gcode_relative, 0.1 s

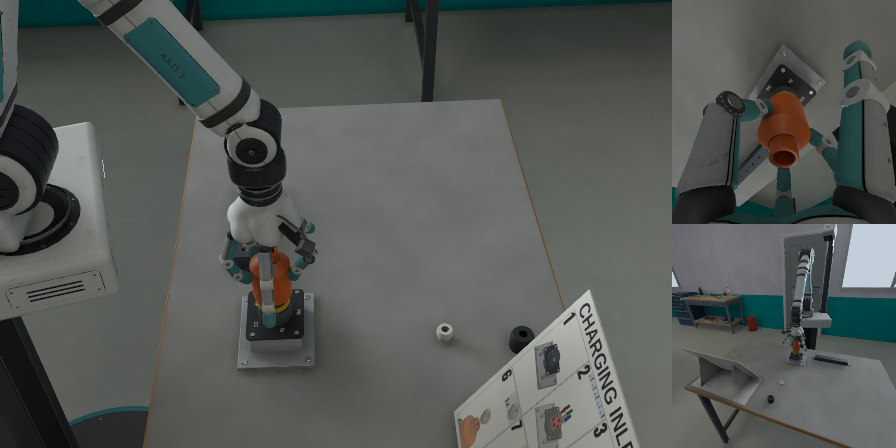R 379 -84 150, 0 0 -100, -85 52 0, 55, tips 0 -35 146, 96 -31 142, 21 29 147, -21 29 146, -96 -32 142. Base. Camera 262 -932 1035, 18 70 -69, 96 -28 -3

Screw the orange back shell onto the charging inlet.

G91 G1 X0.0 Y0.0 Z0.0 A0.0 B0.0 C0.0 S40.3
